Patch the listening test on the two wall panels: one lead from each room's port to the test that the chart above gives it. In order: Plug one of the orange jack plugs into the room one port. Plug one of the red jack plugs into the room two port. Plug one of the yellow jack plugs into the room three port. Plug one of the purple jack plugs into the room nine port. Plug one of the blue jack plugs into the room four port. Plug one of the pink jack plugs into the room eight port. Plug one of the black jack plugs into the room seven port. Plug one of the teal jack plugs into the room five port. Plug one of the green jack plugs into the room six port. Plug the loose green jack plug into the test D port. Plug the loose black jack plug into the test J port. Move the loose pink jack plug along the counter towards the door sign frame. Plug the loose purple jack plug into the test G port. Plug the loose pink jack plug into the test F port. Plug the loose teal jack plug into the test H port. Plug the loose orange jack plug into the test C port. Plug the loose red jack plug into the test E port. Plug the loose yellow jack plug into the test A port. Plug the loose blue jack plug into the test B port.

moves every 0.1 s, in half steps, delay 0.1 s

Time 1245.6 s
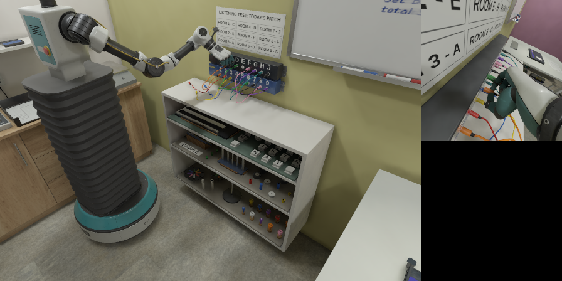C535 R521628602527594519579489439000t518536606i518556609m506545563r490543556l478542551e424612565

R504494513t503521486i505479484
R506494515t504523484i506477482
R506496517
R504496517
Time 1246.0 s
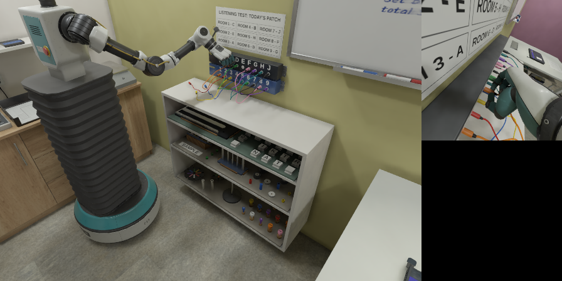C535 R522628602527594518579489439000t518536606i518556609m506545563r490543556l478542551e425611567

R504496515
R504496515
hold
hold
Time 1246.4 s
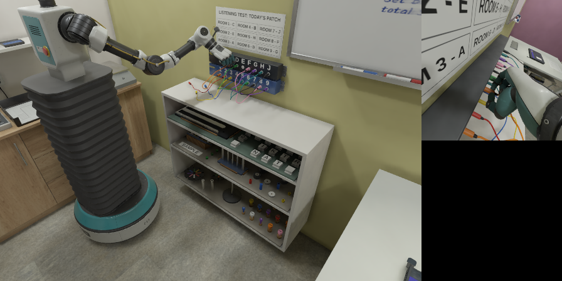C535 R522628603527594518578489439000t517537606i518557609m506545563r490543556l478542551e425610568

R497496508
R492496501t503518489i504481487
R492496499t501506497i502493496
R492496501t499499500i500501500
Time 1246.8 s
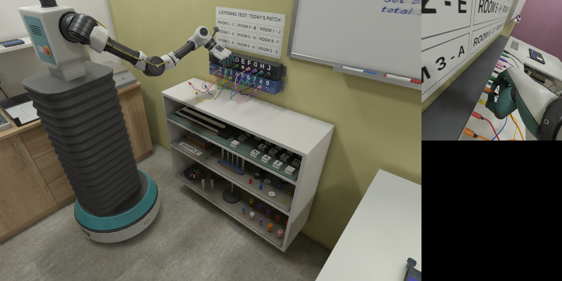C535 R522628603528594519579489439000t518537606i519557609m506545563r490543556l478542551e425611567

Rt499496501i499503500
Rt499494500i499504499
Rt500495500i499505498m500499505r500498503l500499504
Rt500498500m500500506r500499503l500499503
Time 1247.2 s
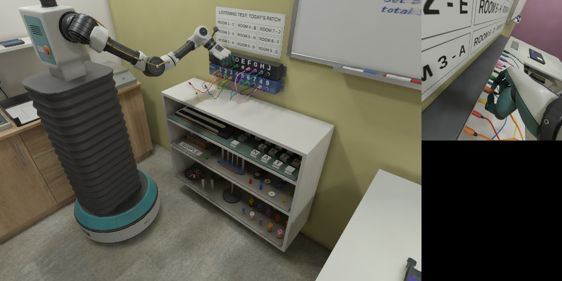C535 R521628603527594519579489440006t517532606i518562609m506545563r490543556l478541551e424612566

Ri500502499m500500506r500498506l501498506
R496492497i500499500m500500506r500499504l500500503
R491474491m500499505r500500503l500500503
R479458489500498500500r500500502
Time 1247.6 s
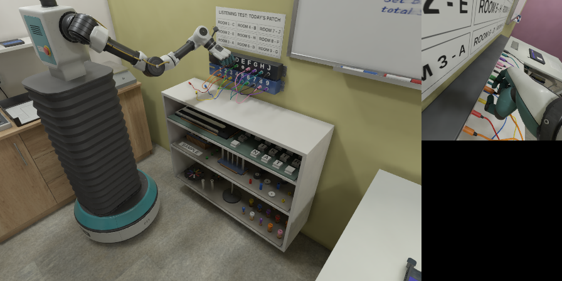C535 R521627603527594519579489440008t517531606i518564607m506544572r490541562l478540557e424612566

R453466506500490500500r500500502
R425484528498482502500t500499500m500500501r500500502l501500501
R402498549500474502500r500500502
R392504564504466501500r500499501
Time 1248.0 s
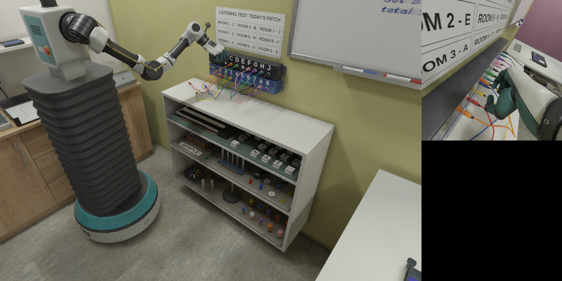C535 R510622606525595521584489447008t517531606i518563608m506543574r490541565l478540558e422616564

R389514572508458501500r500499501l500499501
R393524570510456503500
R400546569509452505500
R410566564507448505500
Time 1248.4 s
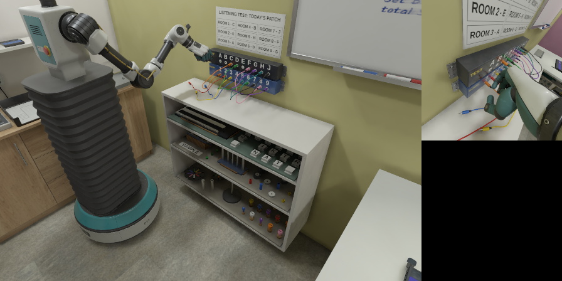C535 R486627622515593532597493475008t517530606i518563608m506543574r490540566l478539559e408626565

R423582562507448505500
R433592559510450503500
R442598557508452503500
R448594551506456501500
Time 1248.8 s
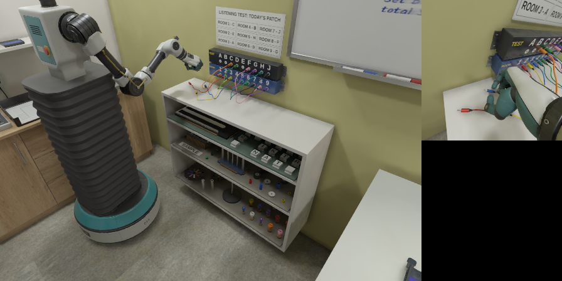C535 R469646635498592540599496512008t517530606i518563608m506543574r490540566l478539559e395635561

R456580544506464499500
R463568535506472499500
R474552527504482499500
R487538518504490501500
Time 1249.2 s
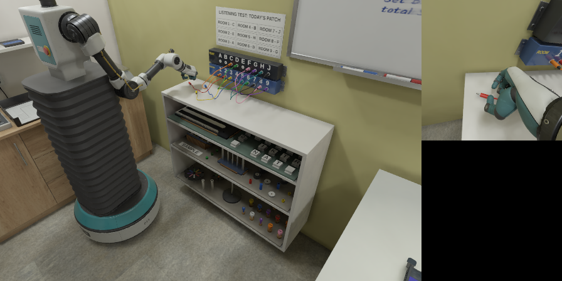C535 R460663644488590541593495536008t517530606i518563608m506543574r490540566l478539559e388638559

R496522512502496500500
R501510504
R500502502
hold
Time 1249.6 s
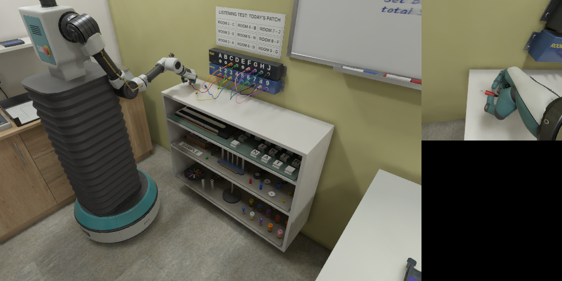C535 R460668646487590542592495539008t517530606i518563608m506543574r490540566l478539559e387638559

hold
R504510499500498500500
R510522499500494498500
R508522499
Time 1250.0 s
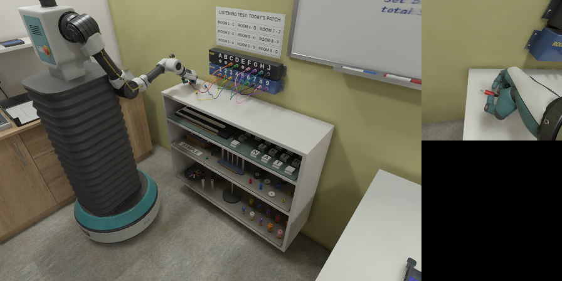C535 R461670646487590542592495540008t517530606i518563608m506543574r490540566l478539559e388637559

R502516498
R498510500
R496504499
R496504499
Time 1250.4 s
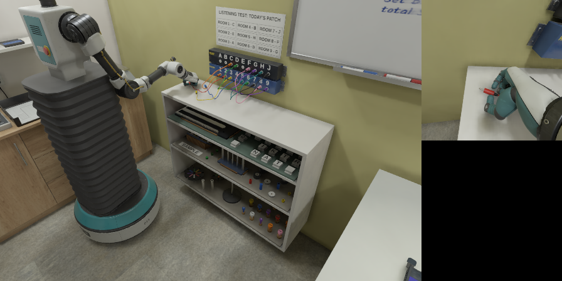C535 R462673646487590542591494541008t518530606i518563608m506543574r490540566l478539559e389637559

hold
hold
Rt500504501i501495500
hold
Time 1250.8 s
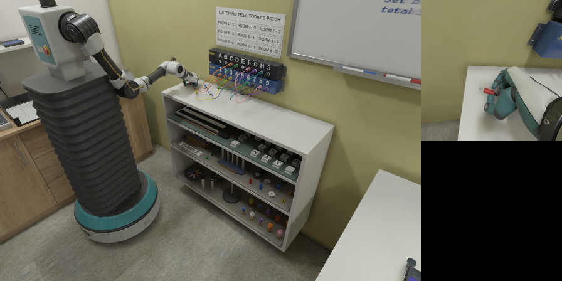C535 R462673646487590542591494541007t518531605i518563608m506543574r490540566l478539559e389637559

Ri500495500
Rt499502501i500495500
Rt499498500i500499499
Rt499503498i501495497m500500498r500500498l501500499
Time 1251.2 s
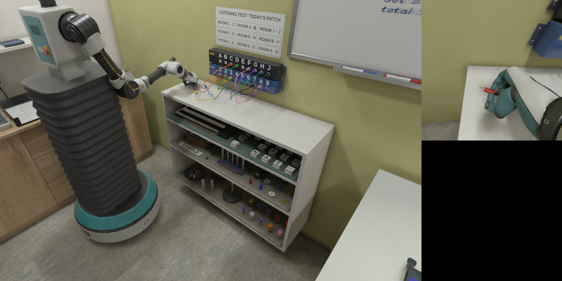C535 R462673646487590542591494541001t518534606i518558608m506543574r490540566l478539559e389637559

Rt500507497i502492496m500500497r500500497l501500497
Rt500508497i502491496m500500497r500500497
Rt500508497m500500497r500500497l501500497
Ri501491496m500500497r500500497
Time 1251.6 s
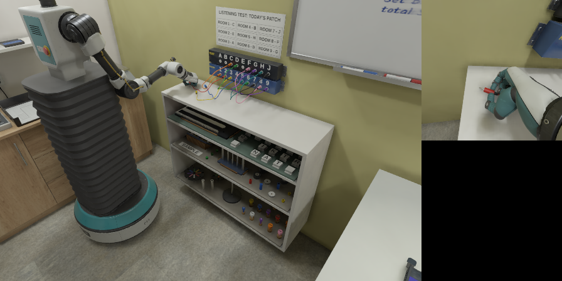C535 R462673646487590542591494541000t518535605i519557608m506543571r490540563l479539557e389637559

Ri501491495m500500497r500500497l501501498
Rm500500497r500500497l500500498
hold
R493492495t501513493i502487492m500500497r500501498l500501498
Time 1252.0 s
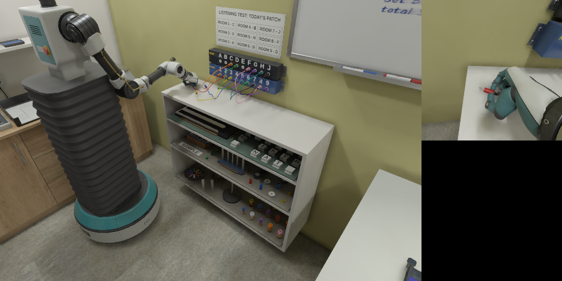C535 R462673646487590542591494541000t518535605i519556608m506544567r490540560l479539554e389637559

R488474486t501518490i503483488
R488458472500508502500t502516490i503484489m500501498r500501498
R496452455501522504500t501513494i502487493m500501498l500501499
R504452440501534504500t501508496i501491495m500501498r499501498l500501498
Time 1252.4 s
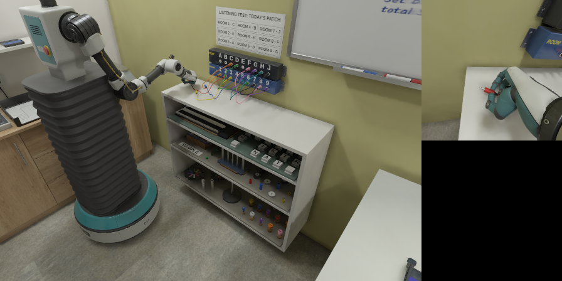C535 R460668642488590542593495537000t518536606i519556608m506544564r491541558l479541552e388638556

R512450429499542506500t501511495i502489494
R515448417499546506500t502513493i503487492r499501499l500501499
R519446404499548506500t502515492i503486491r500502499
R521446394499548506500t502517490i503484489
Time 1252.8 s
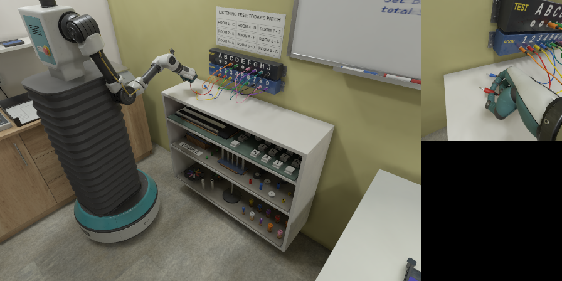C535 R463657625498589545600499506000t518535606i519556608m506545563r490542556l478542550e387640548

R523446392499548508500t503518489i504482488r500501500
R529448395499546508500t503519488i504482487
R538450398499546506500
R546450401499548506500
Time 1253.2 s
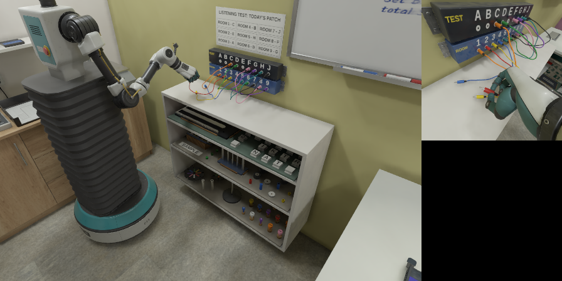C535 R470646602509589544596504471000t518536606i519556608m506545563r490543556l478542550e395637532

R551450406499548508500
R556448413499548508500
R562448420497548508500
R572450431497546506500
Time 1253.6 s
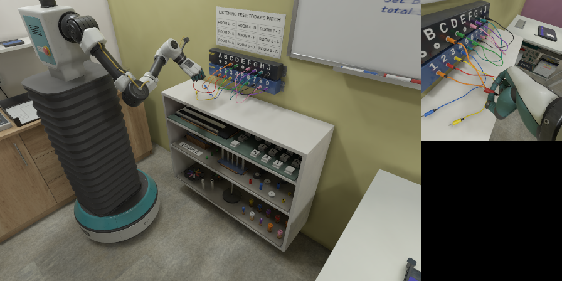C535 R482636582520590538579508439000t518536606i519556608m506545563r490543556l478542550e414623515

R585454443499538506500
R597458459499526504500t502518489i504483488
R606464480t502515492i503486491
R606476507498498498500t502516490i503484489
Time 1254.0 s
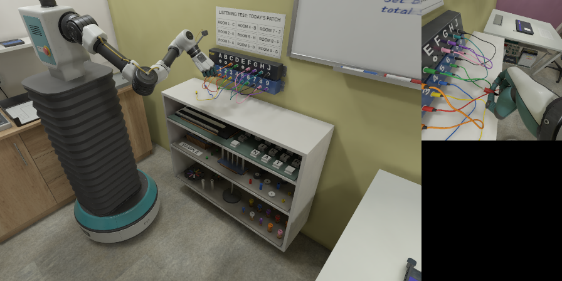C535 R502627570525591532562511422000t518536606i519556608m506545562r490543556l478542550e428607512

R603486530499486496500t502518489i504483488
R589494545499480496500t503519488i504482487
R572500550499478496500
R550506547499482494500
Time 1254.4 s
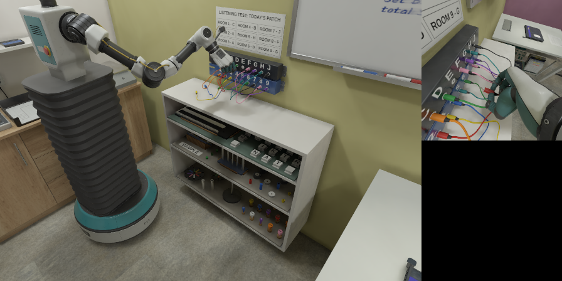C535 R524625576522591535569510428000t518536606i519556608m506545562r490543556l478542550e432609532

R533506537499488494500
R520506527501492496500
R510504517t502518489i504483488
R501502508t502513492i503487492r500500499
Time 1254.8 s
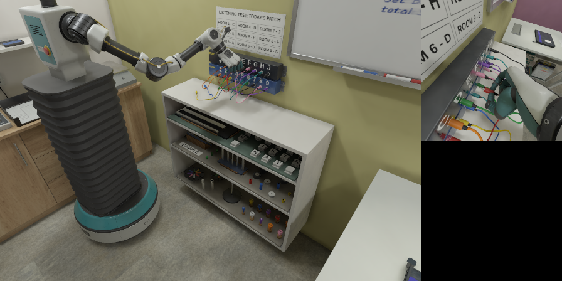C535 R531627583521591537575509434000t518536606i519556608m506545562r490543556l478542550e433607545

Rt501509495i502491495m500501499r500501499
hold
hold
Rm500499501
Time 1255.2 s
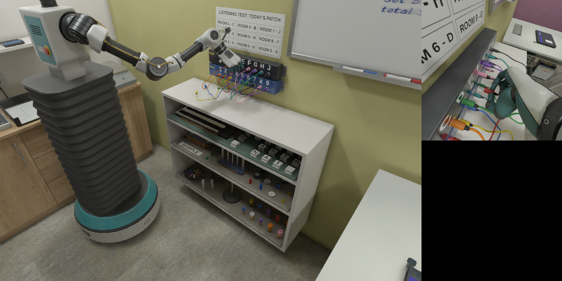C535 R531627584522590537575509434000t518535606i519556608m506546562r490544555l478542550e433607547

hold
hold
R504496503494500503500
R509496509489502509500
R508496513487502508500r500499501
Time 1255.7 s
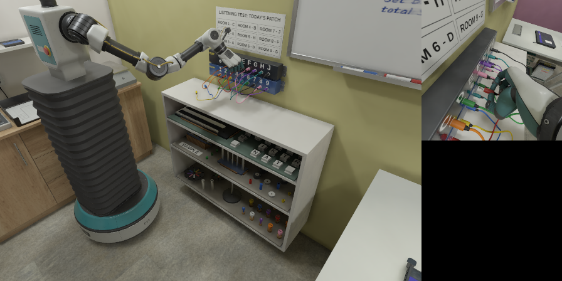C535 R532628584521591535575508434000t518535606i519556608m506545563r490544555l478542550e433607549

R505498511489500507500
R503496508493500505500
R503494506
R503494506
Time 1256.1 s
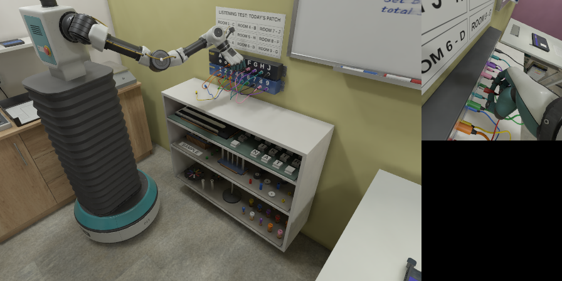C535 R534628586515595528574508433000t518535606i519556608m506545563r490543556l478542550e435601559

R503496506
R501496504
R500496502
R498496502500500498500
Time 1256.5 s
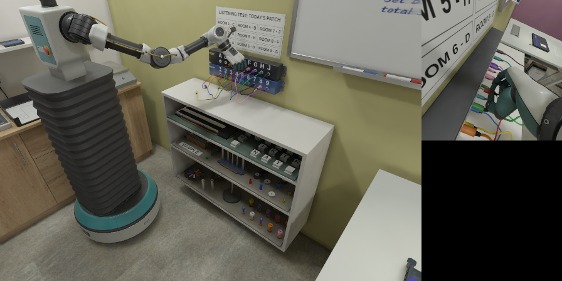C535 R535628587515595528574508433000t518535606i519556608m506545563r490543556l478542550e435599561

Rt502510494i501490494
Rt502512493i502488493
Rt502509495i502491495
Rt502511494i502490494
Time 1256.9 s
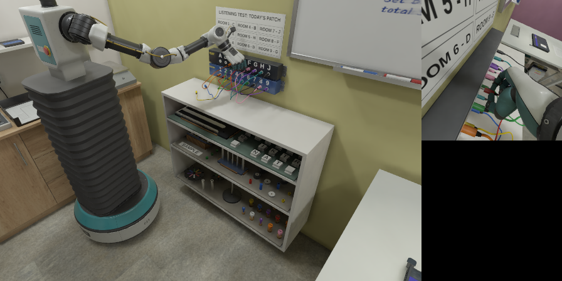C535 R535628588516595528574507433000t517535606i518556608m506545563r490543556l478542550e435599561

Rt503515492i503486492l500500501
R498496500500502500500t503519488i504482488
R496494499502502502500t504522486i505480486
Rt504524483i505478483
R498496500
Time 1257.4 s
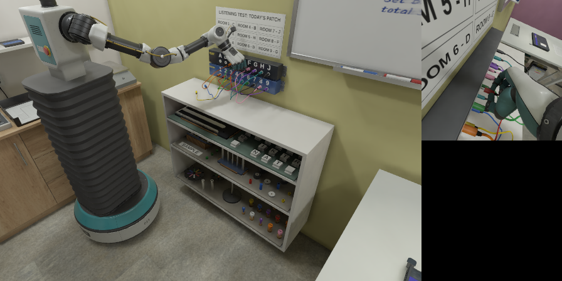C535 R535628588515595528573509432000t518536606i519556608m506545563r490543556l478542551e435599562

R498496502t504522485i505480485
Rt504524484i505478483
R498496502t504524483
R500496502
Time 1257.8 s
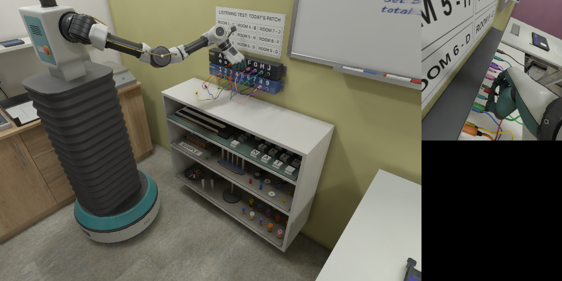C535 R535628588515595528573509432000t517536606i519556609m506545563r490543556l478542551e435598562

R501496506
R503494508
R503494510
R503494510
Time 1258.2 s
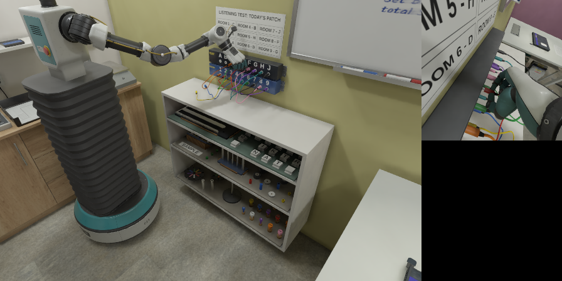C535 R536628589515595528573509432000t517536606i519556608m506545563r490543556l478542551e435597563

R505496511
R504496513
R506496515
R508498517
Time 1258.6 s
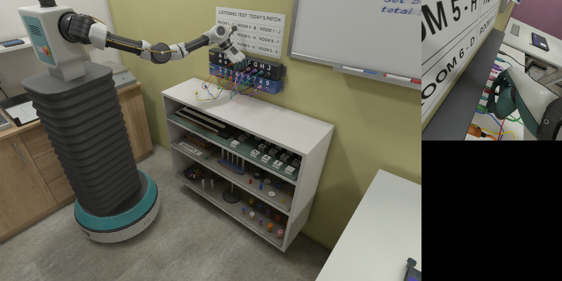C535 R536628589515595528572508432000t516536606i518556609m506545563r490543556l478542551e436595565

R507498519
R505496519
R506496517
hold
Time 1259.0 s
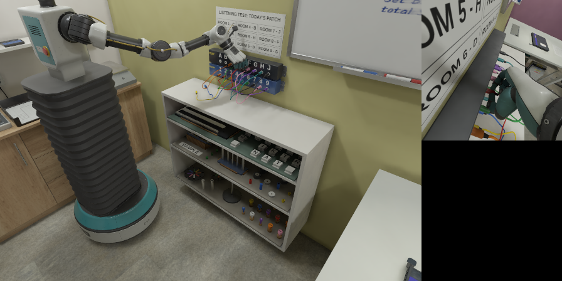C535 R537628590515595528572508431000t516536606i518556609m506545563r490543556l478542551e436593567

hold
R499498508
R492498501t504518489i504482487
R492498501t501506497i501493497
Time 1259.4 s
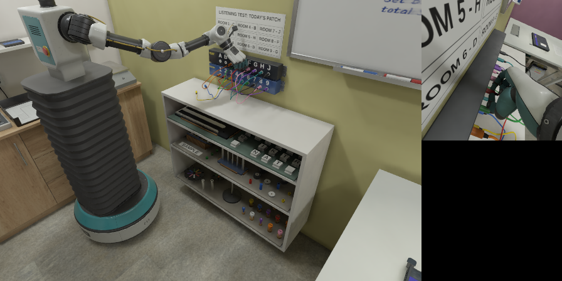C535 R537628590516595528573508432000t516536606i518556609m506545563r490543556l478542551e436594567

Rt499499500i500501500
R494496503t499497500i500503500
Rt500495501i500504499
hold
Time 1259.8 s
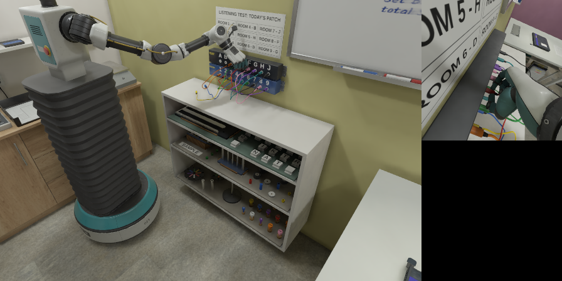C535 R537628590516595528573508432002t516535606i518559609m506545563r490543556l478542551e436596565

Rt500496500
Ri499502501
R494498499t499497500
R489480492
R479462489498500500500
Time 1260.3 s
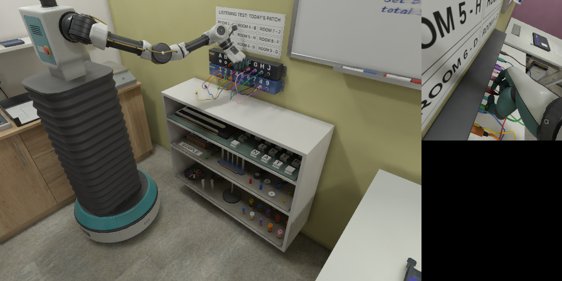C535 R537627590515595529573509432007t516531606i518561609m506545563r490543556l478542551e436595565

R455460506494496499500t500502500m500499502r500499502l500499501
R429472531492490499500t501500500i500502499m500499506l501498503
R408484556492484497500m500498507r500498506l501498506
R397490573495480495500t501499500m500499507r500499504l500499504
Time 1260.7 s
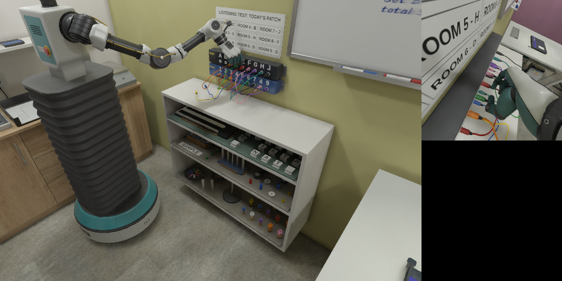C535 R528621592515595526575506435007t516531606i518562609m506544565r490542558l478541552e433602562

R392496580501476494500m500500505
R392500580505472495500m500501504r500500502l500500502
R390510578507468495500m500501502
R391520572509468493500t501500501r500500502
